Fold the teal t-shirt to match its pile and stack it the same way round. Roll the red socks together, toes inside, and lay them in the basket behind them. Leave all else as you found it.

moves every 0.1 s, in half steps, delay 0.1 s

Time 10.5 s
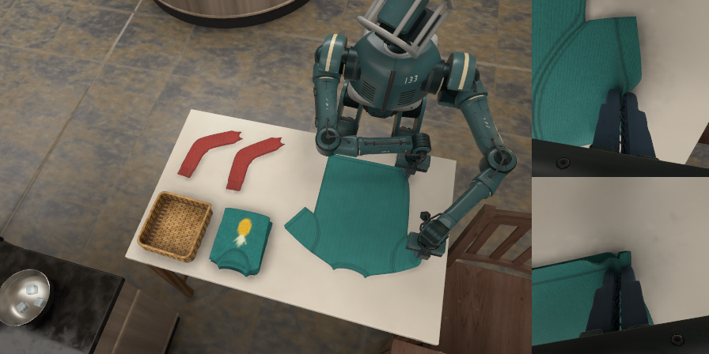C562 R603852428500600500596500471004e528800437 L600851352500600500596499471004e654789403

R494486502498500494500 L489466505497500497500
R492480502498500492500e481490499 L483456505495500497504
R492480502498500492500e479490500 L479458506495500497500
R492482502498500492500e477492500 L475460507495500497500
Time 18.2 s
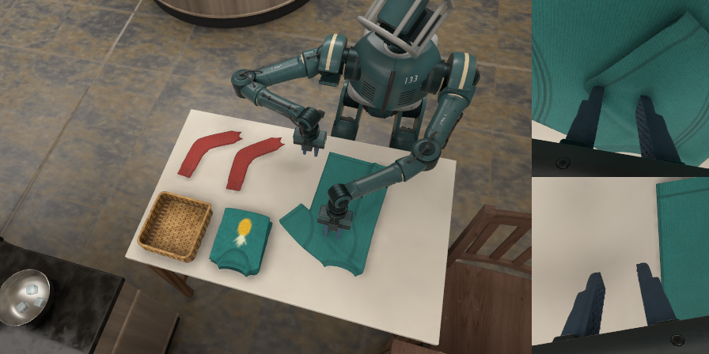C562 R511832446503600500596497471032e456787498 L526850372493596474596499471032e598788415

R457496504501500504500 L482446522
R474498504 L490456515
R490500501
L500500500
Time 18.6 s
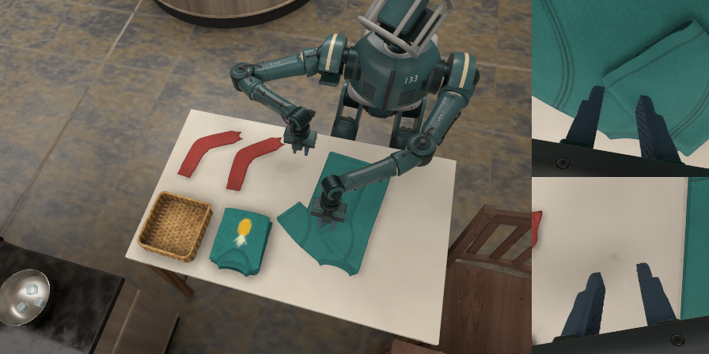C562 R504832447501600501596500471032e456786503 L523842375493596474596499471032e597784416

hold
R498500499 L503498503
R478500488498502501500 L520488519502500499500
R455500476 L541478534506500498500
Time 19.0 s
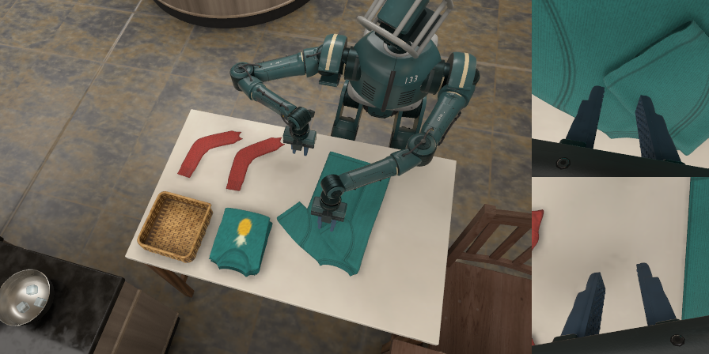C562 R504832446500600501596500471032e456786503 L523842376493596474596500471032e598784416

R443498471 L552472541510500497500
R445498468 L550472543510500499500
R461500461499502502500e500494487 L551472545510500497500
R479500452499504502500 L550474548510500497500
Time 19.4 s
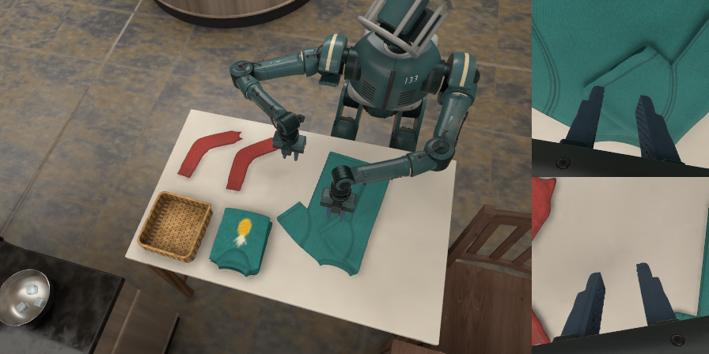C562 R493832441500600500596500471032e455786505 L532837383493597479596500471032e610781408

R488498445501504502500 L540482559510502497500e542496486
R488500445500504500500 L530492573510502497500e526506490
R488500445500504500500 L523498579509502495500
R488498447498506501500 L524498581509504495500
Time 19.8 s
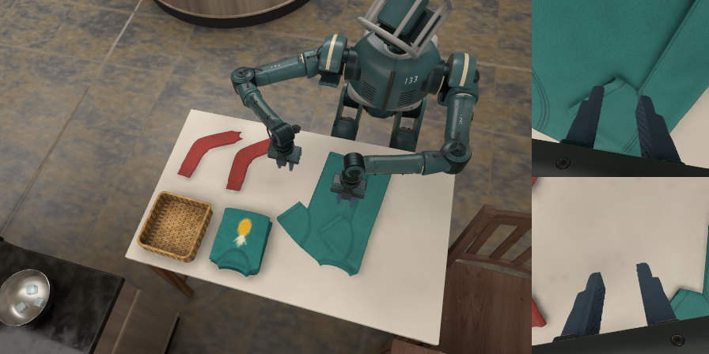C562 R489832428500600500595500467032e457786494 L542833398495599486595500470032e620780405

R488500447 L523500579510504497500
R486498446498504501500 L523496579510504497500
R488500445500504500500 L523498579510504497500
R488500447500506500500 L521500579507504496500
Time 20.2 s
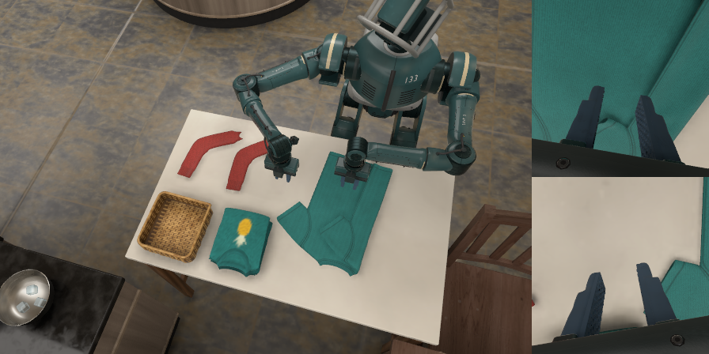C562 R487832417500600500593500464032e460786485 L547832415497600492594500467032e622780404

R488500447 L509504572507504496500
R489500449498504501500 L493508569506504498500
R495508454 L486512567506504498500
R505518459 L486512567506504498500
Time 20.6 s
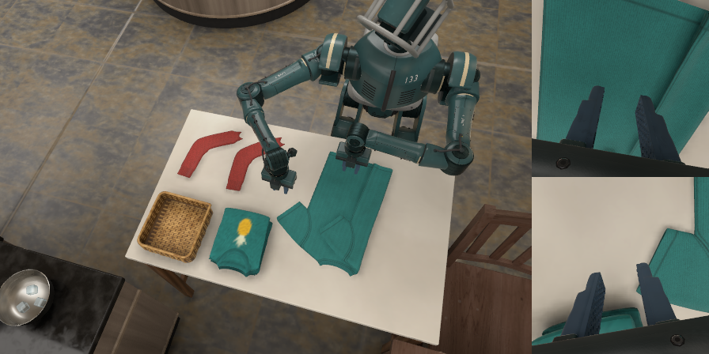C562 R484832406500600500592500461032e464787476 L548833430499600496593500464032e618782405

R508524462 L488512564506504498500
R510524462 L485514563504504499500
R508522464 L472520552
R508524464 L458526540
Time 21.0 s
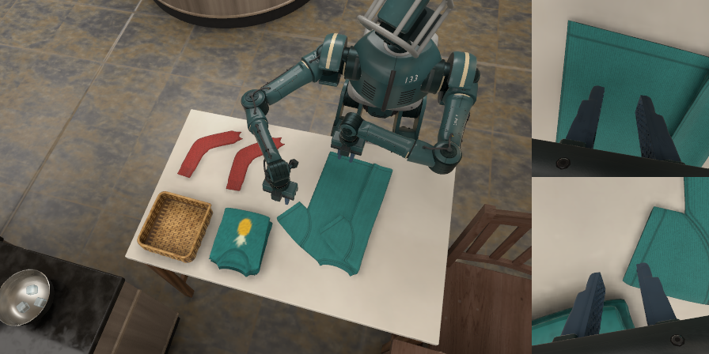C562 R486836399500600500592500461032e467788471 L546836442500600499592500462032e612783408

R508524464 L453528531
R509522466 L456528528
R506512479 L472518519
R502504491
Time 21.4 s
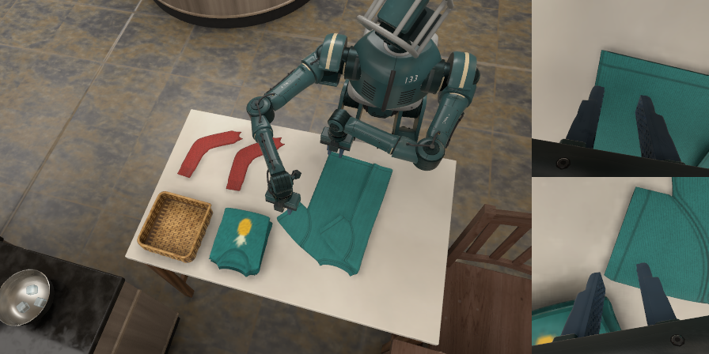C562 R488842391500600500592500461032e472790464 L536842450500600499592500462032e601786414

hold
hold
R500518500 L500516500
R500534500 L502534499
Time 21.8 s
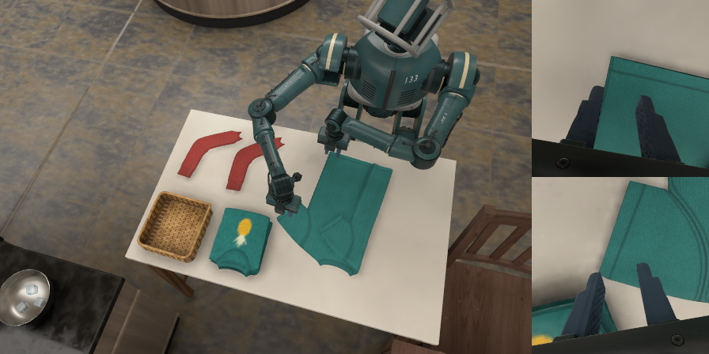C562 R488842390500600500592500461032e473790464 L535842450500600499592500462032e601786414

R500540500e500510500 L503538497
R500534500 L501532498
R500524500 L502524499
R500520500 L502520499
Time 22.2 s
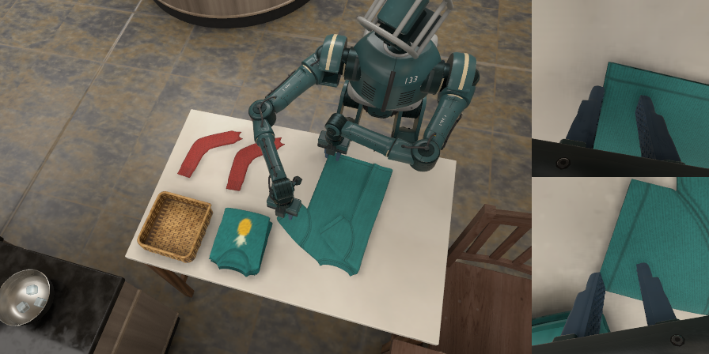C562 R488849390499600500592500461032e473793464 L536849450500600499592500462032e601790414

R500514500 L502514499
R500508500 L500508500
R500504500 L500508500
hold
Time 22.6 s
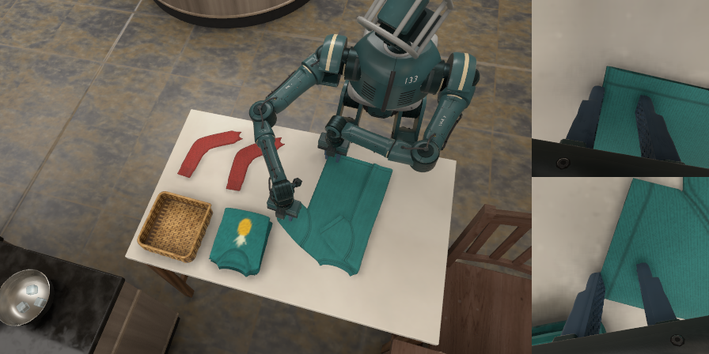C562 R488852390500600500592500461032e473794464 L536851450500600499592500462032e601791414

hold
R503502497500500500493 L504508499502500499493
R505502496 L507508496
R507500496500500500493 L511508495500500500493
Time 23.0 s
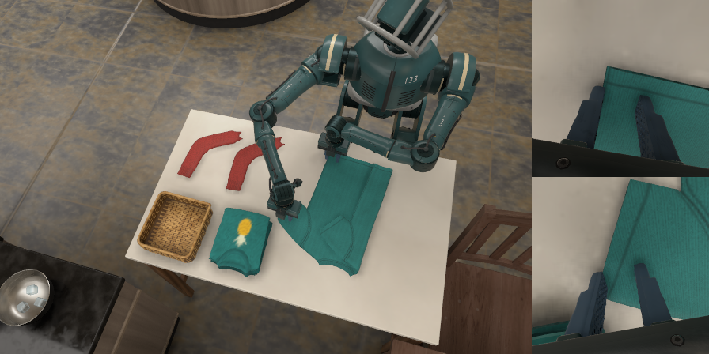C562 R488852390499600499592500461025e473794464 L536852450500600500592500462027e601791414

R508500498 L510506497501500502493
R508500498500500500493 L509506495500500500500
R507502496 L507506496500500500493
R505502496500502500495
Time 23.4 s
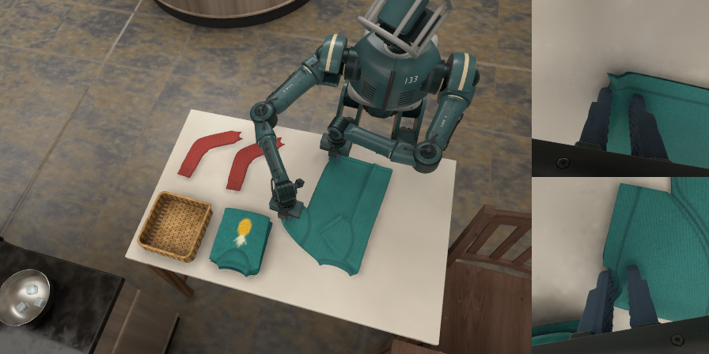C562 R490852390499600499592500461014e474794463 L538851449500600500592500462014e603791413

L502508499500500500496
R500500500500500500497
L500508500500500500497
R500502500500500500497
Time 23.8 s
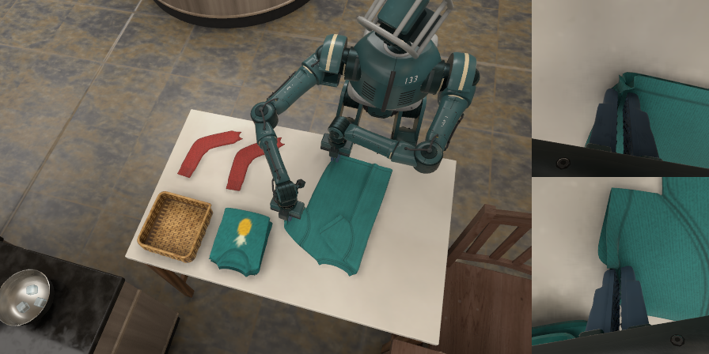C562 R490852389499600499592500461004e474794463 L538851449500600499592500462005e604791412

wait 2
L500508500500500500497
R500498500 L500506500500500500504
R504482499501500502504 L502500499503500503504
R509464495499500504500 L504492499504500507500
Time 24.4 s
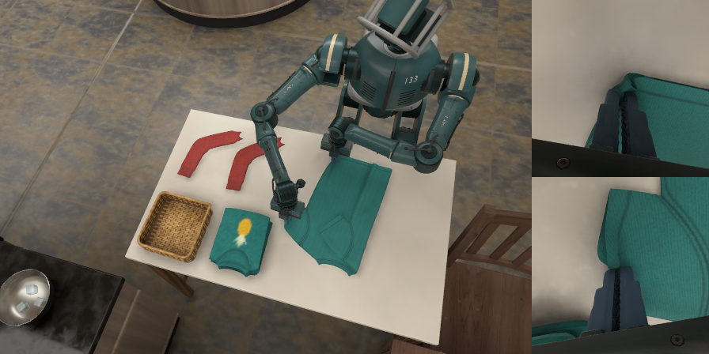C562 R491851389499600500592501461004e474794463 L538851449499600500592501462005e604791412

R517456493498500507500 L506486498502500508500
R521458492498500509500 L506484498502500508500
R522462491500500508500 L506486498504502507500
R526464488500500508500 L508488498504502507500
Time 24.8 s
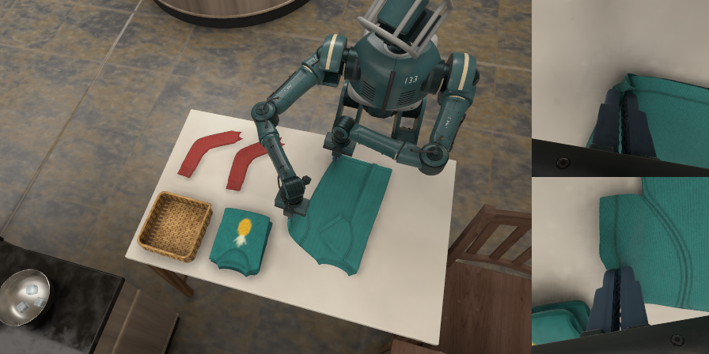C562 R494843388494600498592505461004e475791461 L539849449494600502592506462005e607791410

R530466487498500509500 L510488497502500508500
R532468488498500507500 L509488495502498508500
R534472488498500507500 L511490495504500507500
R535474485500500508500 L511492495504500507500
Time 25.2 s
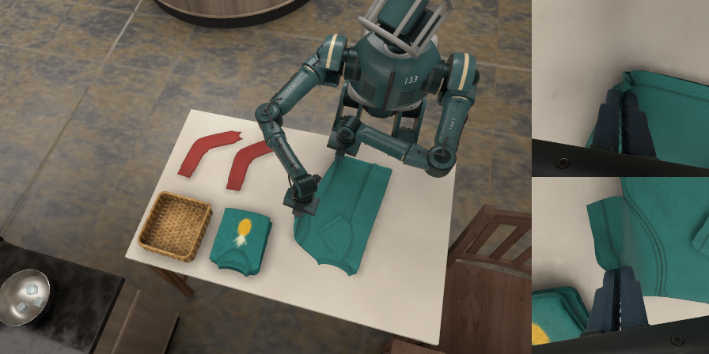C562 R500836385488599497591510461004e479788457 L541846448488599504592512462005e612791408

R539476484500500508500e529476473 L512492497504500507500
R540478482498500507500e530480474 L513492496502500508500
R542482481498502507500e532488476 L513492496502500508500
R545486483498502507500e534490475 L513494494504500507500
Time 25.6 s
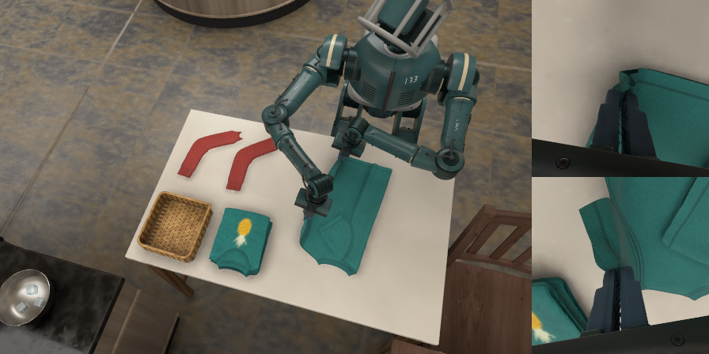C562 R510830381482598497590515460004e487783450 L544844447482598507591519462005e620791405

R545490483498500509500 L513498494504500507500
R544492481498500509500 L513498494502500508500
R544496481498500507500 L513498494502500508500
R544500481498500507500 L515498494504500507500
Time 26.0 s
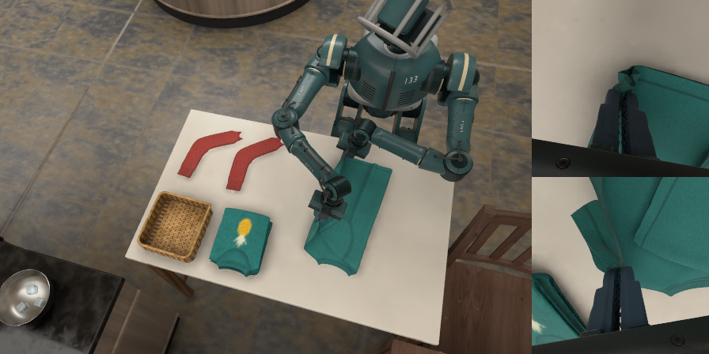C562 R518829378477597496589520460004e493782445 L547844446477597509590524463005e624792404

R545506483498502507500 L513500496504500507500
R545508483498502507500 L513502496502500508500
R542512481498500507500 L513502494502500508500
R540514482498500507500 L513504494504500507500
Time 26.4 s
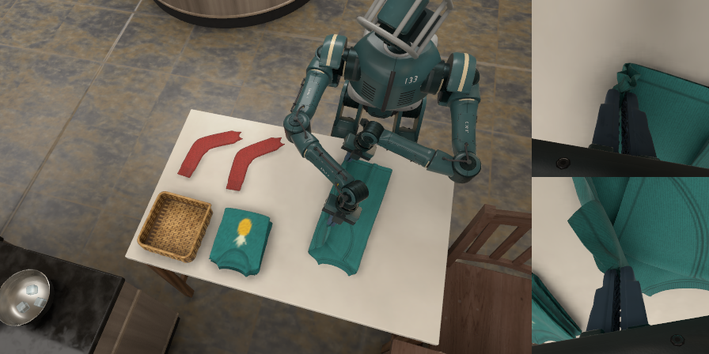C562 R528830374472596495588524458003e502782441 L550844445472595511588530463005e631794403

R539518484498500509500 L511504495504502507500
R537520485498502509500 L511506495502500508500
R537524485500502506500 L512506497502500508500
R533526486498502507500 L510508497502500508500
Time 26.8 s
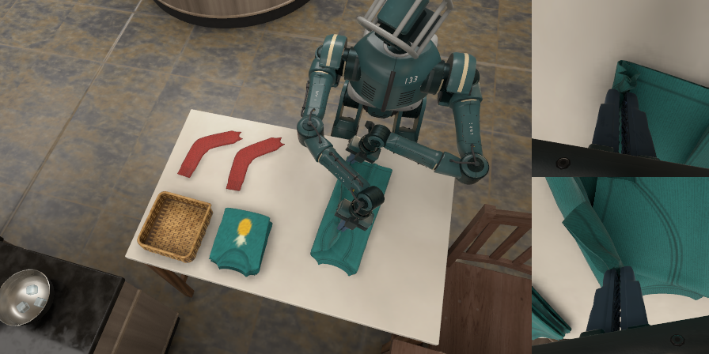C562 R536834370466594495586528457003e513783437 L552845443467593513586536464005e637796403

R530528487498500507500 L509508495504500507500
R526530488498500507500 L508508498504500507500
R524530489498502507500 L507508496503500510500
R522532491498502509500 L507510496503500510500
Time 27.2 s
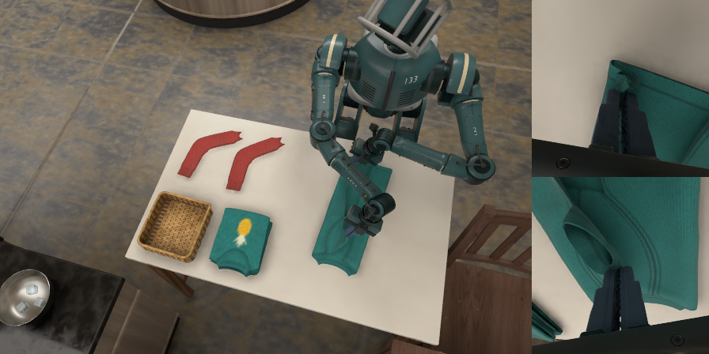C562 R542840368462592494584532457003e523786435 L554846443462591516584541465005e643799403

R519534492498500509500 L506510498504500507500
R515532494498500507500 L504510499504500507500
R507520496 L502506499
hold
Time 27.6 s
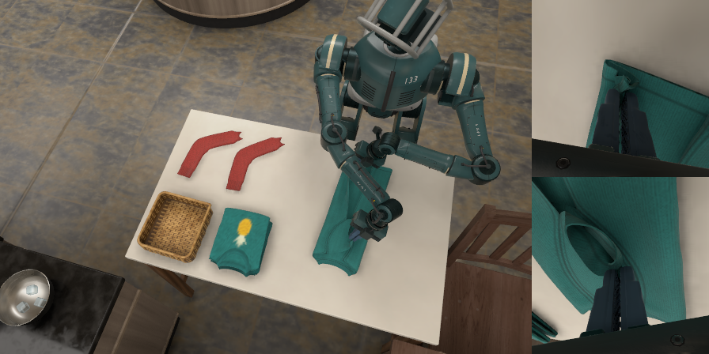C562 R546847366456590493582536455003e533790435 L555848442456588518581547466005e649802404

hold
hold
hold
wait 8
R500500500500500500527 L499500498500500500525
